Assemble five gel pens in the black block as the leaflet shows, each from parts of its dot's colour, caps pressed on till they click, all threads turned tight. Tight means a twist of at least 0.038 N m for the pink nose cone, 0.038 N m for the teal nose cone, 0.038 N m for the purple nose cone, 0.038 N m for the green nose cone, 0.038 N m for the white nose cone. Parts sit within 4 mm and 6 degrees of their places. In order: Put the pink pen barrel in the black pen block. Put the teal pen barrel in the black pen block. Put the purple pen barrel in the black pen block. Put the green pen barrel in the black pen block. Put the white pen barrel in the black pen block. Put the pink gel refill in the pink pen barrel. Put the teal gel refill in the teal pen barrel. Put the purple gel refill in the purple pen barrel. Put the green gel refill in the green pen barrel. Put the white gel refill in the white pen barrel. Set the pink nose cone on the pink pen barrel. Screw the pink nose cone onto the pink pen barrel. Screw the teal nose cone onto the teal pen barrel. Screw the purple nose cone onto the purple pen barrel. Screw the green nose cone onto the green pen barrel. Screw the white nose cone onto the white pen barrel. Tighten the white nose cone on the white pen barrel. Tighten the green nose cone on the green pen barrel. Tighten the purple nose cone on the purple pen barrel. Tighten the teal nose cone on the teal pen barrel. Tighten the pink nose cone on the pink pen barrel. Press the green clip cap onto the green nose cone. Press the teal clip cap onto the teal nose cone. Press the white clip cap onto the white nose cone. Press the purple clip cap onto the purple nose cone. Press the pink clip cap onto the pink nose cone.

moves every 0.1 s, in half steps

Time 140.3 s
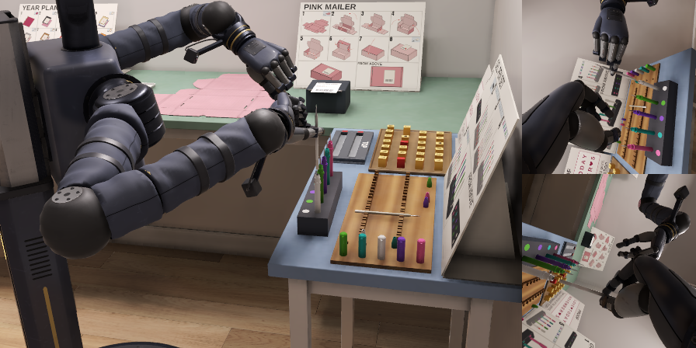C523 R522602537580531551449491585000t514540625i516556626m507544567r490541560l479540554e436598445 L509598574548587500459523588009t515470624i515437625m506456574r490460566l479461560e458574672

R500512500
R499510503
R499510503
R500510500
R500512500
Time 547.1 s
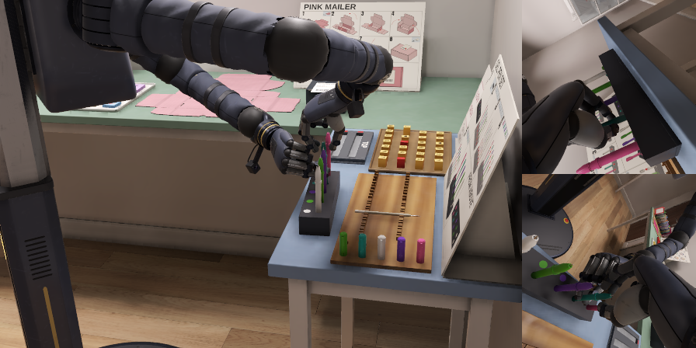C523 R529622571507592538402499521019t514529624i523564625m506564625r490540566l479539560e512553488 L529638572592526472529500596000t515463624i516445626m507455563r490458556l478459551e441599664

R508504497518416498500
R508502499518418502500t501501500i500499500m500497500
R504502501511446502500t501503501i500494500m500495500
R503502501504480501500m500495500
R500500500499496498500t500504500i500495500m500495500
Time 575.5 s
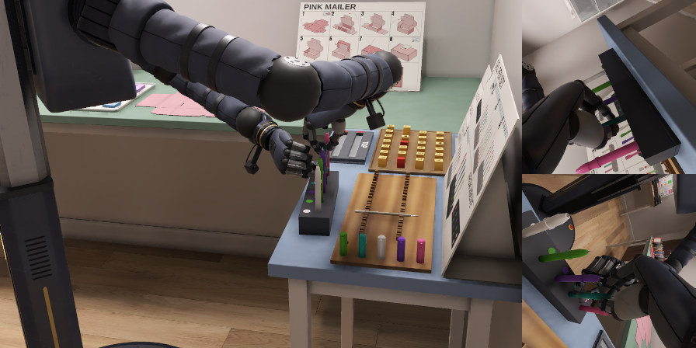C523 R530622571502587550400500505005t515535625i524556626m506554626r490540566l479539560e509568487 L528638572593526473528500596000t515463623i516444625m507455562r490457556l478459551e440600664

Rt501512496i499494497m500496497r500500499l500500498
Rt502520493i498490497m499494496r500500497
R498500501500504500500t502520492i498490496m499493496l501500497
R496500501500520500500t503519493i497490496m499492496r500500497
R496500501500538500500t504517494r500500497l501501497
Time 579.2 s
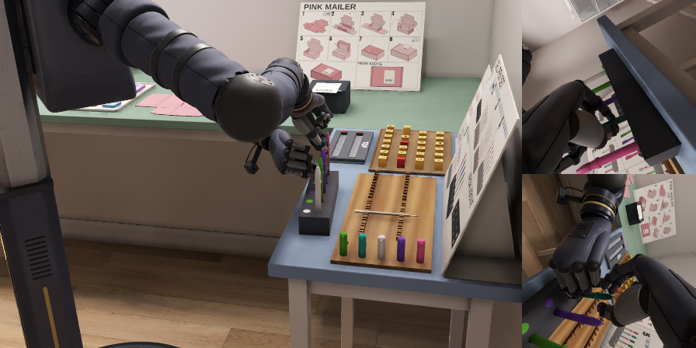C523 R528623571550587502493501600020t515529624i524564625m506564626r490541566l479539559e494568469 L528638572593526473528500596000t515463624i516445625m507455562r490457556l478459551e440600664

R504498494503444501500 Lt506468483i507531482
R505500496502448499500
R505500496502448499500
R504500494500446500500
R505498496500444500500
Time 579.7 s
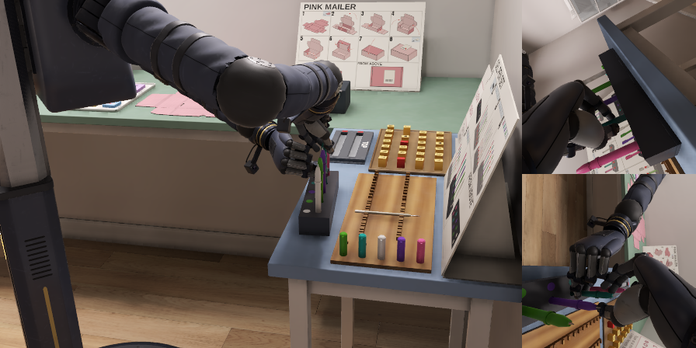C523 R529623571541587529441501581020t515529624i524564625m506564626r490541566l479539559e495563468 L528638572593526473528500596000t516463623i516445625m507455562r490457556l478459551e440599664

R506498498500436500500e524512528
R506500498500420500500
R506500498500408500500
R506502498501402502500
R506500500498420501500t500505500i500496500m500494499
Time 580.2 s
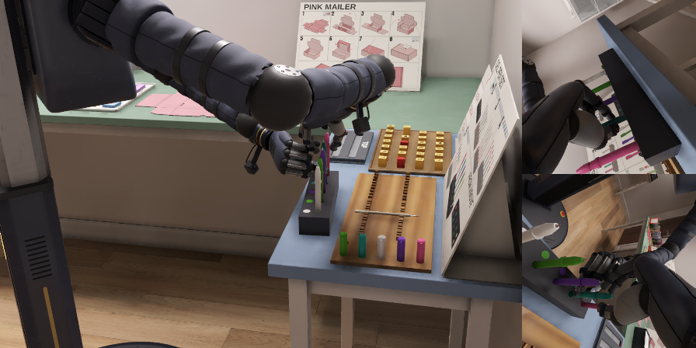C523 R530622571511586550402500522020t515529624i524563625m506564626r490541566l479539559e505569482 L528638572593525473528499596000t516463623i516445625m507455562r490457556l478459551e440600664

R505498502498460501500m500494500
R500500500i500495500
R497500499499500498500t500504500i500496500m500495500
R499500498t500504500i500496500m500495500
Rt500504500i500495500m500494500
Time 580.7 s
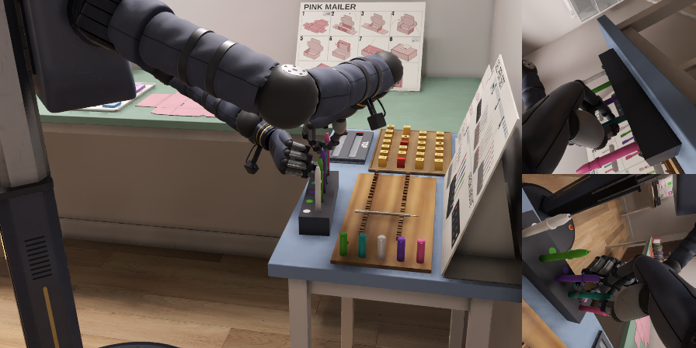C523 R530622571502586550400500504005t515536624i524556625m506556626r490541566l479539559e508570487 L528638572593526473528500596000t516463623i516445625m507455562r490457556l478459551e440600664

Rt500504500i500495500m500497500
Rt501504498i500499499m500498498
Rt502513495i499496497m500495496r500500498l500501498
Rt503520492i498493496m499491494r500500497l501500497
R500502500500508500500t502520492i498491496m499490495l501500497
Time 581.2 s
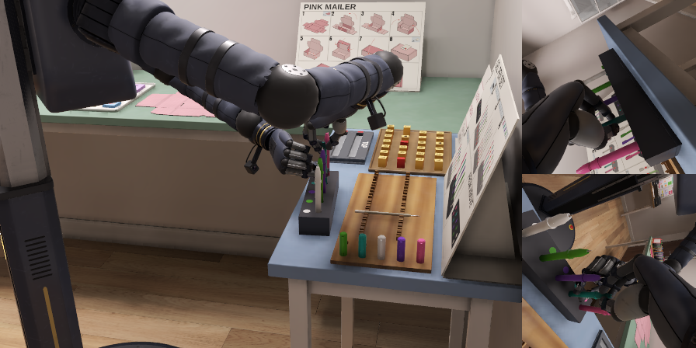C523 R530622571503586550400500505001t515539623i524555624m506554625r490541563l479539557e508570487 L528638572593526473528500596000t516463623i516445625m507455562r490457556l478459551e440600664

R498500501500524500500t502518493m499490495r500500497l501501497e490490476
R494500500500542500500r500500497l500500498 Lt504468484
R492500501500560500500l500500498
R492500501500570500500t502518493r500500497l500500498
R494502502500572500500
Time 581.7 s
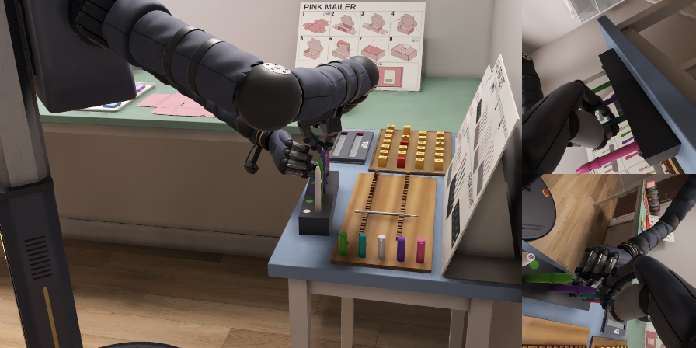C523 R529622571527587542415501553000t513539623i524553624m506554625r491541559l479539554e501567476 L528638572593526473528500596000t516463623i516445625m507455562r490457556l478459551e440600664

R495502504502572499500
R495502504502568499500t505518493i498494498r499501498l500501498
R496500506500564500500
R498500505500558500500
R498500507502554499500t508519492m499488494r500501499l500501499
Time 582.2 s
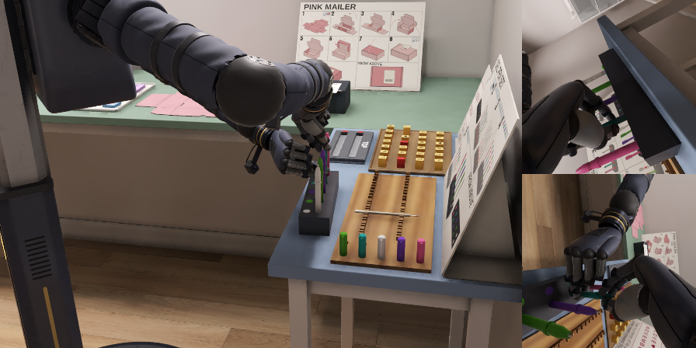C523 R529622571545587519460501592000t512539623i524551624m506556625r490541557l479541551e495562468 L528638572593526473528500596000t515464624i516445625m507455562r490457556l478459551e440600664

R498502507502554499500e490522497
R498502507500558500500
R500502506500564500500e496558518
R505502507499570498500t505517493m501486493r500501499
R505502507499568498500t502512496i499497499m501489495
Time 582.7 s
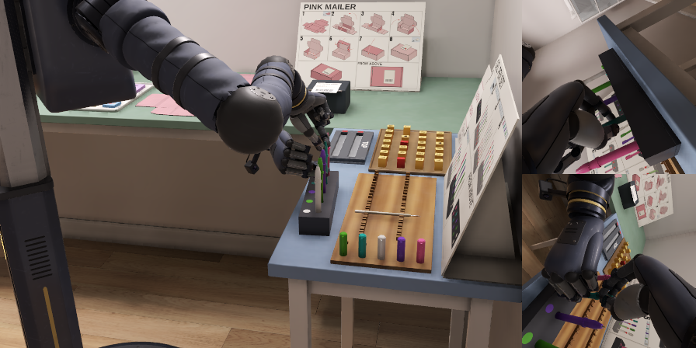C523 R528622572549587492517500599000t517542622i523550623m506556626r490543556l478541551e494574471 L529638572593526473528500596000t515464624i516445625m507455562r490457556l478459551e440599664

R503500503501544497500t499503499i500499500m500496499
R502502499499518498500t497498500i501502500m499501500r500499501
Rt497496500i500503500m499503500
Rt498496500i500504500m499504500
Rt498495500i500504500m499504499
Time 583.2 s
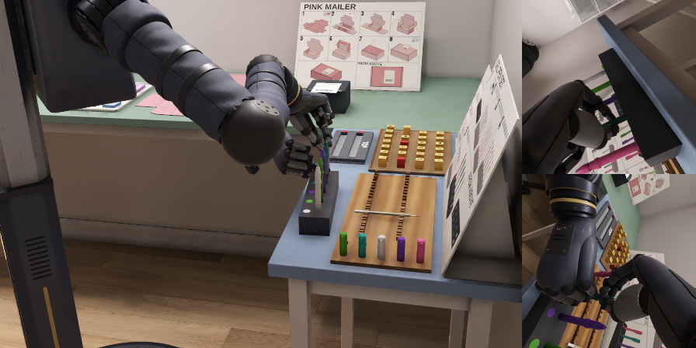C523 R529622572548587485530500595002t517539622i523554624m505559626r490542557l478541551e495580476 L529638572593526473528500596000t515464623i516445625m507455562r490457556l478459551e440600663

Rt498490502i501508501m500506500r500499502l500499501
Rt498489502i501508502m501505500r500499506l500498505
R500500500t499493501i500507501r500499506
Rt500498501i500504501m501501500r500499504
Rr500500502l500501503
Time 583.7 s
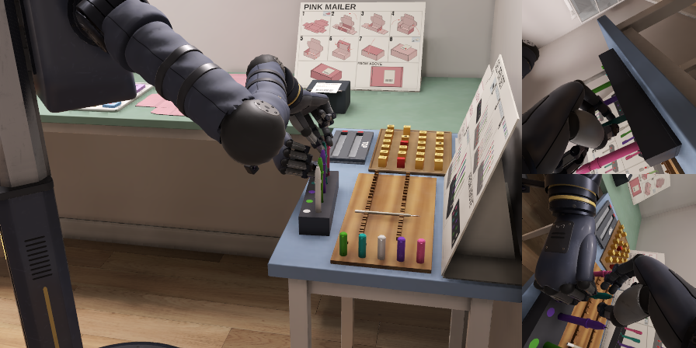C523 R529622572548586485530500595020t515529624i524563625m506565626r490540563l478539556e495580476 L528638572593526473528500596000t515464623i516445625m507455562r490457556l478459551e440600664

Rr500500502l500501503
Ri500501500r500500502
Rr500500502
Rl501499501
R500500500501494502500l501499501 Lt504475489i505524488
R499498498500468506500 Lt501491497i501509497
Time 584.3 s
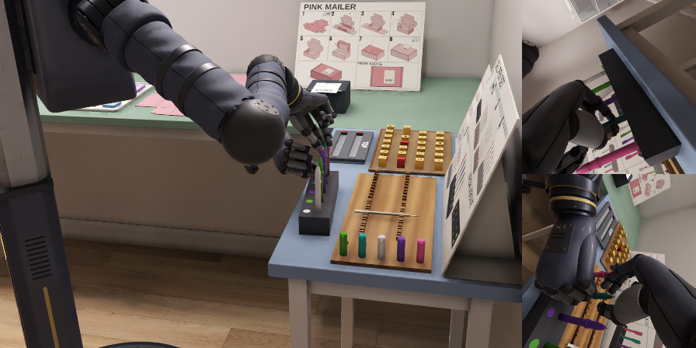C523 R529623572548587486528500596020t515529625i524564625m506565626r490540566l479539559e495579475 L528638572593526473528500596000t515464623i516445625m507455562r490457556l478459551e440600664

R500494494499438511500 Lt500501500i500499500
R502490493500430513500 L491498503t500502500i500498500
R504484494502436512500 L475494509t500503500i500497500
R506484498501440510500 L469490513t500504500i500497500
R506482500498436511500 L481492530t500504500i499495500m500501505r500502504l500500503
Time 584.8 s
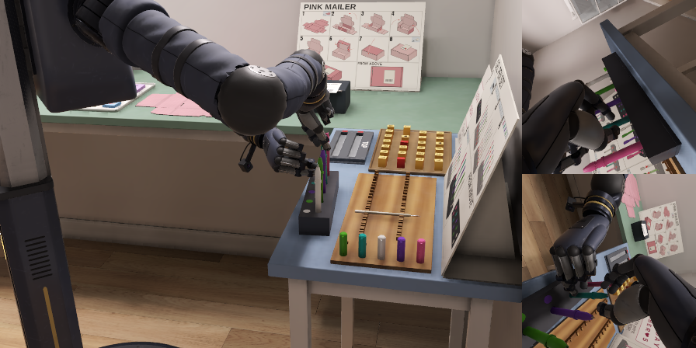C523 R529620571539591511471501596020t515529625i524564625m506565626r490540566l479539559e495565469 L524637574593526474528500596004t515467624i516441625m507455562r490457556l478459551e437599667

R505480502496430512500 L498496549i499496500m500502507r500501503l500501503
R507480508494424513500 L514500552i499497500m500501504r500502507l501502506
R508482512491418511500 L525504536i500498500m499500506r500501504
R510482518489414510500 L524506519t500500501i500499500m499500505r500500504l500500503
R509486520486412509500 L513502506m500500505r500500502l500500502
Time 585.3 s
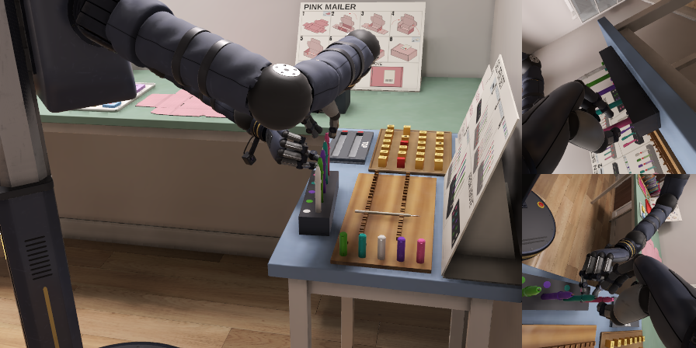C523 R530616574518595525419500558020t515529625i524564625m506565626r490540566l479539559e507570485 L527637584593526473528500596008t515470624i515437625m506456570r490459563l479461557e436597672

R508488523483412506500e561498621 L503500501m500500502r500500502l500500502
R509492525482412502500 Lm500500502
R509494526483412500500e542478621 Lr500500502
R507498527482412496500e537448614 Lr500501501
R506500523483412493500e529430602 Lr500501501
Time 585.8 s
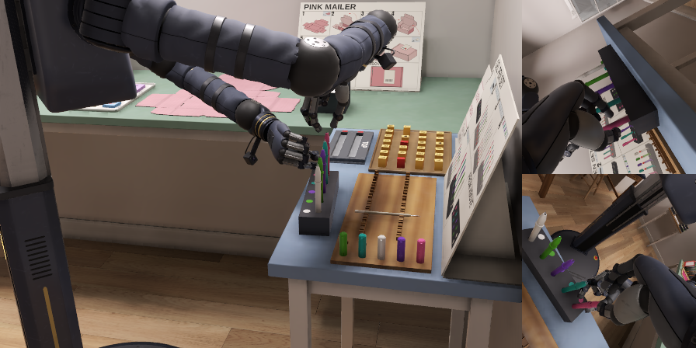C523 R531614581495599515404500471020t515529625i524564625m506565626r490540566l479539559e520564517 L528637584593526473528500596008t515470625i515436625m506457574r490459566l478461559e436597672

R507502519484412491500e519426593
R503504514485414488500e511426581
R501504508489414487500e505422562
R499502503492430490500e499434545
R499500498494464496500
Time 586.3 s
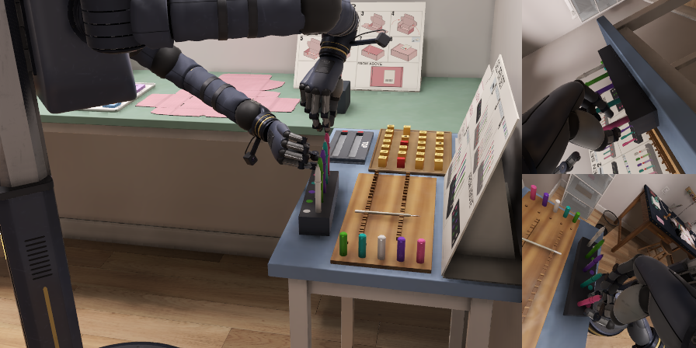C523 R532615583499600501453500412020t515529625i524564625m506565626r490540566l479539559e522545536 L528637584593526473528500596008t515470625i515436625m506457574r490460566l478461559e436597672

hold
R499502498500500500500
hold
hold
R501512502 L502500499
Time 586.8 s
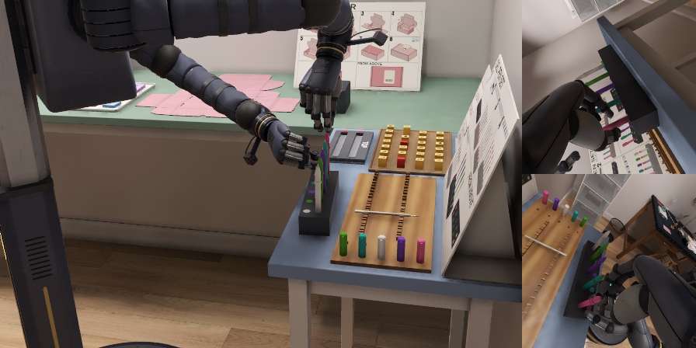C523 R532615583500600500457500410020t515529625i524564625m506565626r490540566l479539559e522544536 L528637584593526473528500596008t515470625i515436625m506457574r490460566l478461559e436597672

R501522502499500498500 L506502498
R500528500 L509502497
R502526499 L511502496
R500520500 L509502497
R500510500 L508502499
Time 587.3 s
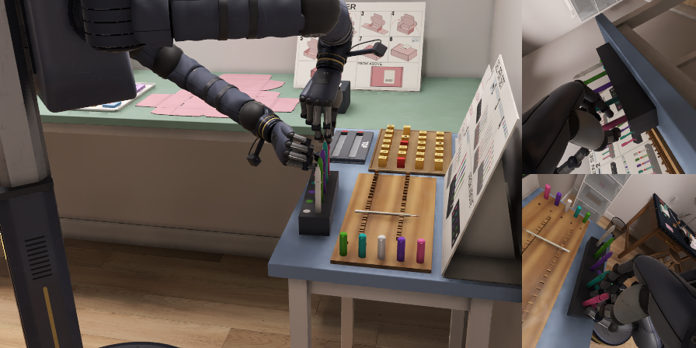C523 R533621583500600500457500410020t515529625i524564625m506565626r490540566l479539559e522548537 L530638583593526473528500596008t515470625i515436625m506457574r490460566l478461559e438597670

R500504500 L506502500
hold
L501500497
Lt500495500i500503500
L500500500t500494500i500504500
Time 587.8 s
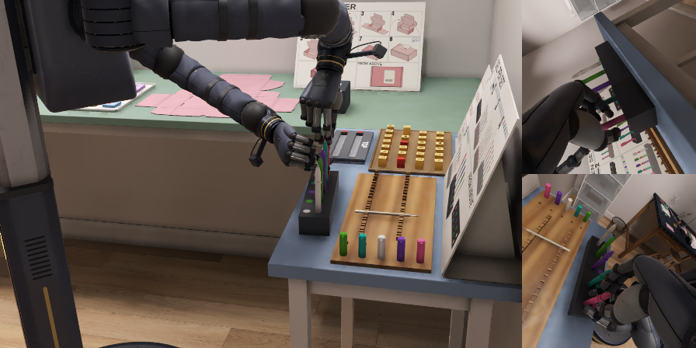C523 R533622583500600500457500410020t515529625i524564625m506565626r490540566l479539559e522548538 L531638583593526473528500596007t515469625i515437625m506457574r490460566l478461559e438597669

Lt500494500i500504500
Lt500496500i501504500
Li501504500
Lt500492497i501507498m500500499r500500499
Lt501484493i502514494m500500497r500500497l500500498
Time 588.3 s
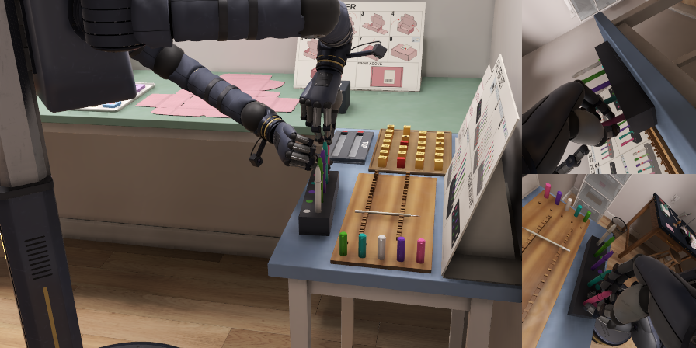C523 R533622583500600500457500410020t515529625i524564625m506565626r490540566l479539559e522548538 L531638583593526473528500596000t515463625i516441626m506457574r490460566l478461559e438597669

Lt502479491i503518492l501500497
Li503518492m500500497r500500497
Li503519492m500500497r500500497l501499498
Lm500500497r500500497l501500498
Lt503481492m500500497r500500497l500500498
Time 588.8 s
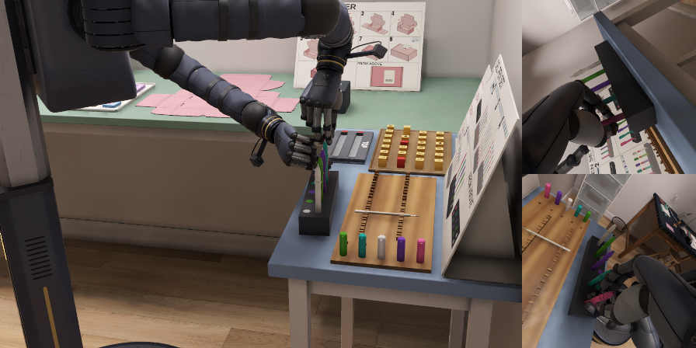C523 R533622583500600500457500410020t515529625i524564625m506565626r490540566l479539559e522548537 L532638583593526473528500596000t515461623i516443624m506456570r490460561l479460556e438597669

Lm500500497r500500497l500500498
Lt502485495i503514495
Lt501495498i501505498m500500501r500500501l501500500
Lt500501500i500499500l500500501
Lt500502500i499498500
Lt500503500i499497500l500500501
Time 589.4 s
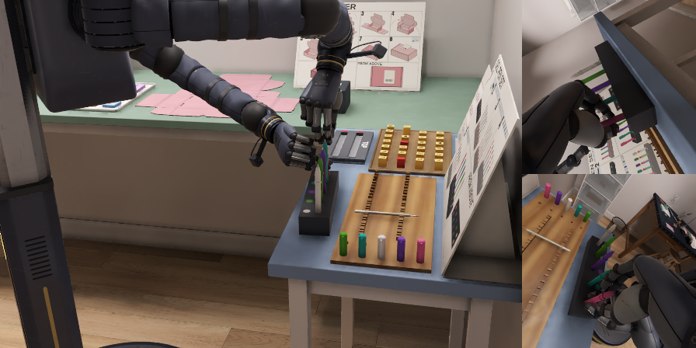C523 R533622583500600500457500410020t515529625i524564625m506565626r490540566l479539559e522548537 L531638583593526473528500596000t515463624i516441625m506456569r490460560l479460555e438597669

Lt500503500
Li500498500
L500500500498500501500t500503500i500499500m500500501r500500501
Lt500503500i500498500m500500502r500500502l500500502
Lt500503500m500501503
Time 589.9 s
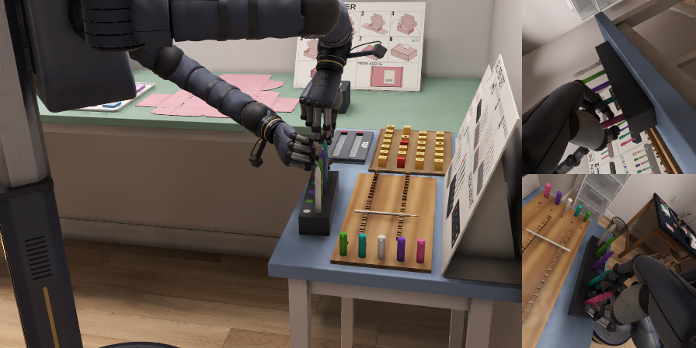C523 R533622583500600500457500410020t515529625i524564625m506565626r490540566l479539559e522548538 L531638583593526473528501596005t515467624i516439625m507456570r490460561l479460555e438597669

Lt500503501i499498501m500501503r500500502l500500503
Lm500500502r500500502
Lm500500502r500500502
Lr500500502l500500501
hold
Lr500500502l500501501
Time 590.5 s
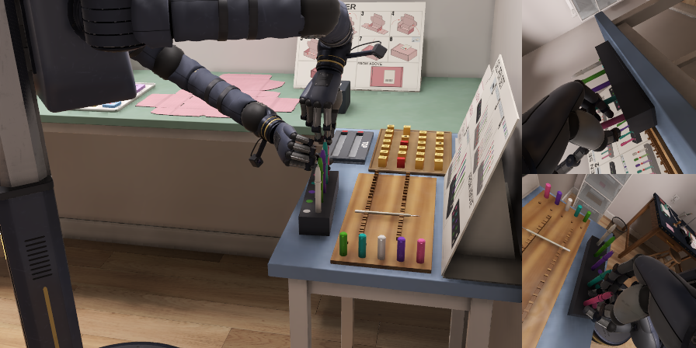C523 R533622583500600500457500410020t515529625i524564625m506565626r490540566l479539559e522548538 L531638583593526473528501596008t515470625i515437626m507457574r490460565l478460559e438597669

L498500501
L492498503
L485496505
L482494504
L484494503
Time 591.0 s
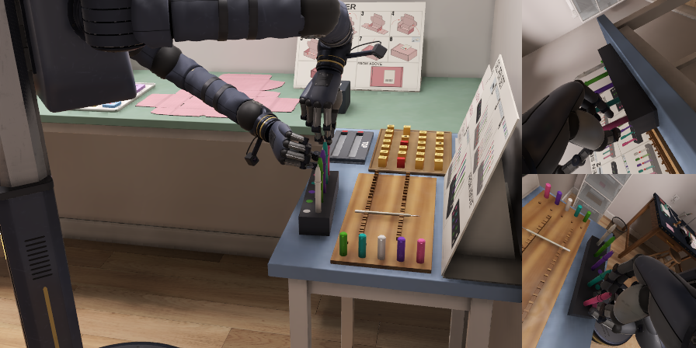C523 R533622583500600500457500410020t515529625i524564625m506565626r490540566l479539559e522548538 L528637584593526473528501596008t515470625i515437626m507457574r490460566l478461560e436597671

L491498503
hold
hold
hold
L504500499
L506500498
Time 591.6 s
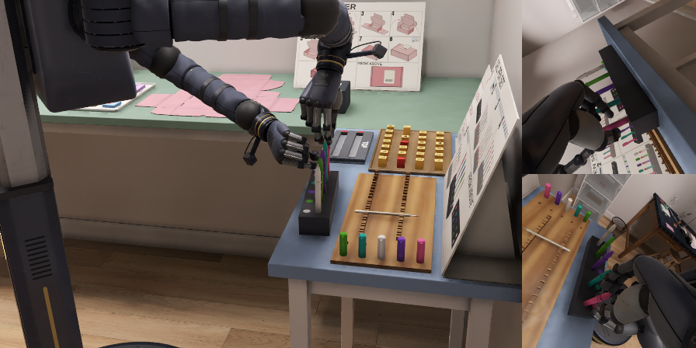C523 R533622583500600500457500410020t515529625i524564625m506565626r490540566l479539559e522548538 L528637584593526473528501596008t515470625i515437626m507457574r490460566l478461560e436597672

L509502497
L511502496502500499500
L511502496
L509502497
L506502498
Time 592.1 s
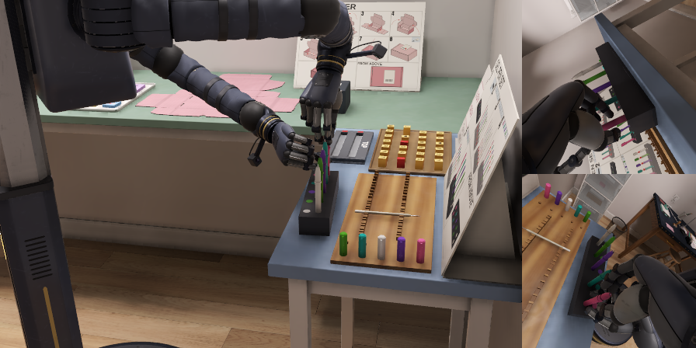C523 R533622583500600500457500410020t515529625i524564625m506565626r490540566l479539559e522548538 L530638583593526473528500596008t515470625i515437626m507457574r490460566l478461560e438597670

L504500499
hold
hold
Lt500495500i501506500
Lt500494500
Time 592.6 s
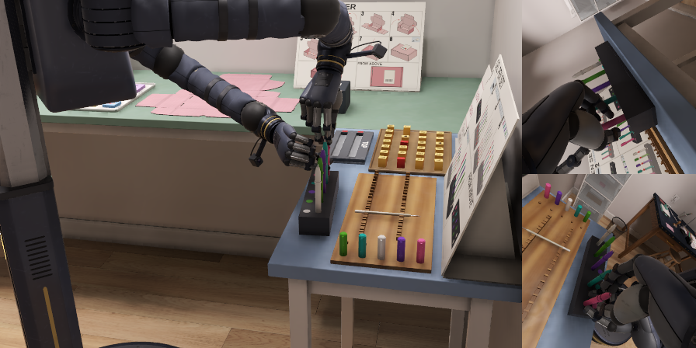C523 R533622583500600500457500410020t515529625i524564625m506565626r490540566l479539559e522548538 L531638583593526473528500596005t515468625i515439626m507457574r490460566l478461560e438597669

Lt500494500i501507500
Lt500497499i500504499
Lt501489496i502512496m500500498r500499498l501500499
Lt502482493i503518492m500500497r500500497l501500497
Li503516493m500500497
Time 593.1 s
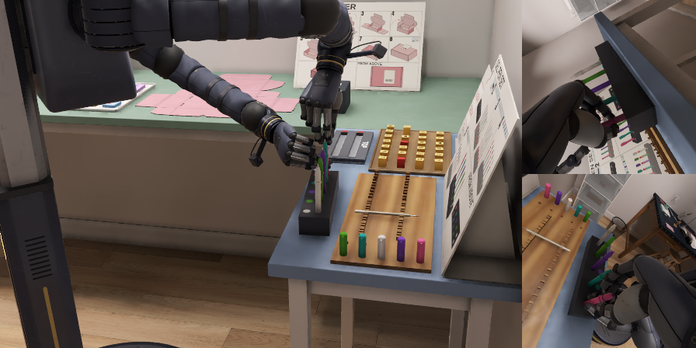C523 R533622583500600500457500410020t515529625i524564625m506565626r490540566l479539559e522548538 L531638583593526473528500596000t515463624i516445625m507457572r491460564l479461558e438597669

Lt502482493i503518492m500500497r500500497l501500497
L496500499t502480492i504519491m500500497r500500497l501499497
L494500500i504520491m500500497
L494500500t502480492m500500497r500500497l500500498
Lm500500497l500500498
Li503519491m500500497r499500497l500500498
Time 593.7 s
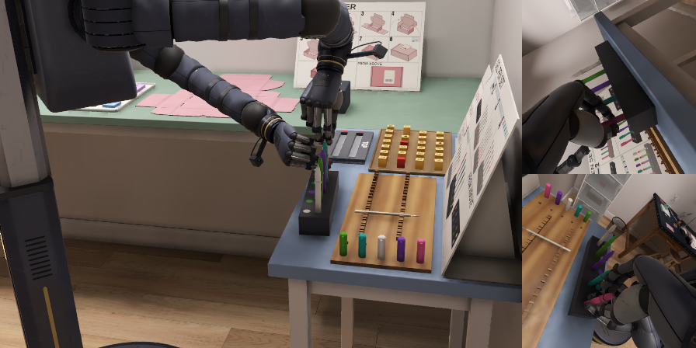C523 R533622583500600500457500410020t515529625i524564625m506565626r490540566l479539559e522548537 L531638583593526473528500596000t515463624i516445625m507456567r491460560l479460554e438597669

Lt502481493i503518492m500500497
hold
Lt501486495i496515493r500499499l500499499
R498500501 Lt500494498i492504498m500500501r500499500l500499500
Rm501499499 Lt499500499i494498500r500500501l500500501
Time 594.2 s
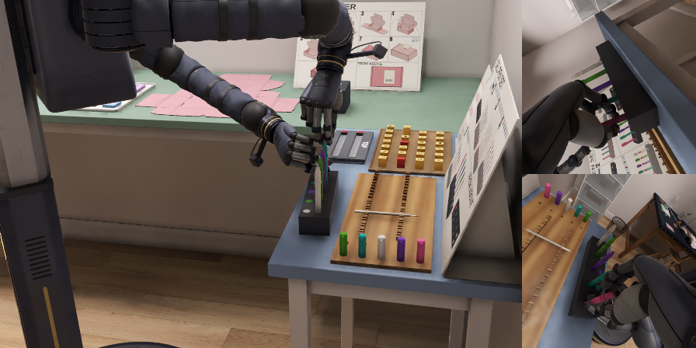C523 R533622583500600500457500410020t515529625i524564625m506565626r490540566l479539559e522548537 L531638583593525473528500596000t515463624i522445625m507456564r490460558l479459552e438597669

Lt500502500i499497500
Lt500503500i500497500
Lt501504500i501496500
Lt501505500i498495500m500500504r500500502l500500502
Lt500503500i497495500m500500506r500501503l500500503
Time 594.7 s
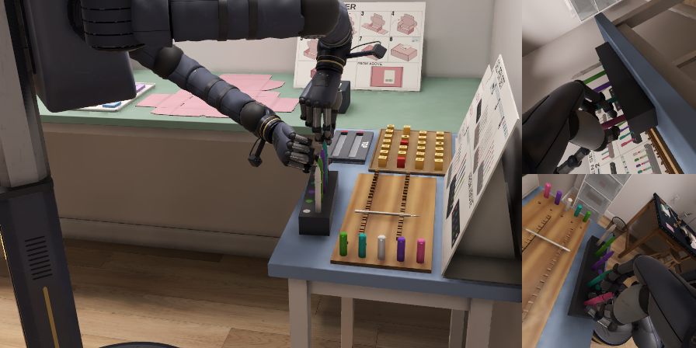C523 R533622583500600500457500410020t515529625i524564625m507564625r490540566l479539559e522548537 L530638583593526473528500596004t515468624i522440625m507456565r490460559l478460553e438597669

Li496497500m500500506r500499504l500500503
Li497499500m500500505r500499504l500500503
Li497500500r500499504
Lr500500502l500500502
Lr500500502
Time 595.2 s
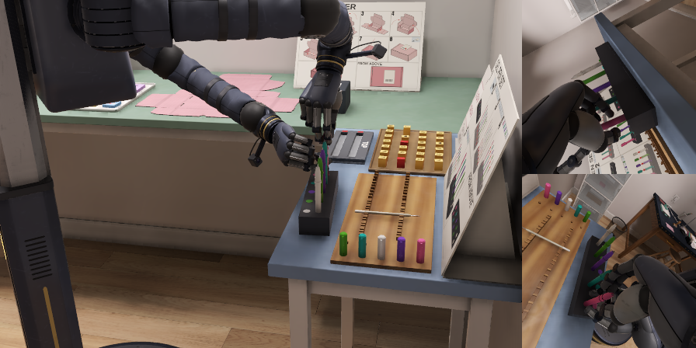C523 R533622583500600500457500410020t515529625i524564625m507564625r490540566l479539559e522548537 L531638583593526473528500596008t515470624i516436625m507457573r490460565l478460558e438597669

Li499500500m499500501
L498500501
L492498503l501501501
L486496503
L482494504
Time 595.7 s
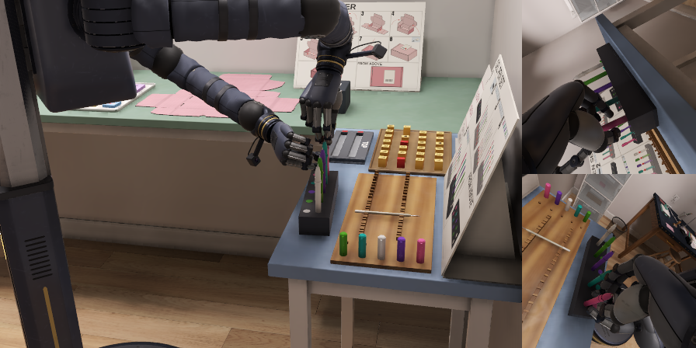C523 R533622583500600500457500410020t515529625i524564625m507564625r490540566l479539559e522548537 L529637583593526473528500596008t515470624i515436625m506457574r490460566l479461559e437597670

L485496505
L491498503
hold
hold
hold
L503500501
